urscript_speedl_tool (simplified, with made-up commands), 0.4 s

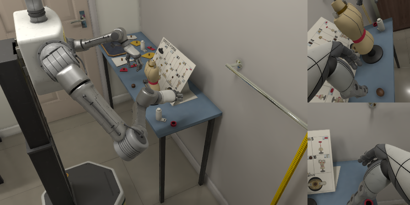R 72 927 1151, 8 76 64, 99 -15 6, 100, tips 9 -7 134, 24 109 135, 7 109 135, -11 110 131. L -145 950 1498, -2 100 -4, -86 1 51, 51, tips 13 -17 134, 25 -85 136, 7 -84 135, -11 -43 72. Base. Camera 1916, -1 64 77, 100 1 0

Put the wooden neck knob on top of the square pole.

right: speedl(in_tool([0.000, 0.000, 0.000, 0.00, 0.00, 0.00]), a=5)
right: rq_move(9)
right: set_thumb([0.000, 0.000, 0.000])
right: set_index([0.000, 0.000, 0.000])
right: set_middle([0.000, 0.000, 0.000])
right: set_ring([0.000, 0.000, 0.000])
left: speedl(in_tool([-0.012, 0.036, 0.174, -0.01, -0.09, 0.08]), a=5)
left: rq_move(129)
left: set_thumb([0.000, 0.000, 0.000])
left: set_index([0.000, 0.000, 0.000])
left: set_middle([0.000, 0.000, 0.000])
left: set_ring([0.000, 0.000, 0.000])
set_base([0.000, 0.000, 0.000])
